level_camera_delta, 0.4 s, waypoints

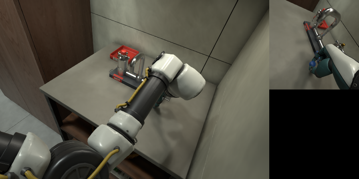R 123 457 404, 0 100 0, -24 0 97, 6, tips 15 32 124, 15 62 125, 7 44 68, -10 40 61, -21 40 55. Base. Camera 500, 8 70 71, 99 -11 0

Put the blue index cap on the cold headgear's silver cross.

R508406525500500500494t502515495i503484494m500500496r500501496l500501497 B500500500
